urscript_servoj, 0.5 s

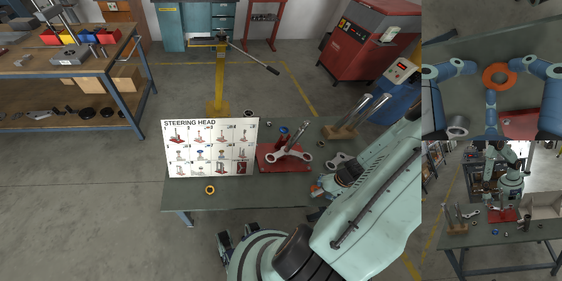R joints 64 40 123 32 15 -131, 140 -364 5, 0 0 -100, 81 59 0, 52, tips 0 -32 137, 31 16 136, -31 16 136. Torso joints 255. Base. Camera 45 193 734, 57 -14 -81, -24 -97 0
servoj([1.1116, 0.6952, 2.1482, 0.5629, 0.2677, -2.2836])
rq_move(161)
set_thumb([0.000, -0.032, 0.137])
set_index([0.031, 0.016, 0.136])
set_middle([-0.031, 0.016, 0.136])
set_torso([0.255])
set_base([0.000, 0.000, 0.0000])

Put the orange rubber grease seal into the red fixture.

servoj([1.1206, 0.6210, 2.1648, 0.4694, 0.3189, -2.1928])
rq_move(190)
set_thumb([0.000, -0.031, 0.137])
set_index([0.023, 0.014, 0.134])
set_middle([-0.023, 0.013, 0.134])
